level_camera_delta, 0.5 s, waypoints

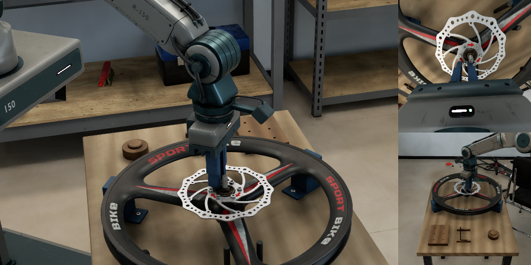R 1 636 944, 0 100 0, -40 0 -92, 13. Camera 745, -2 50 86, 100 5 0

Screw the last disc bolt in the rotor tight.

R500500500500606500488
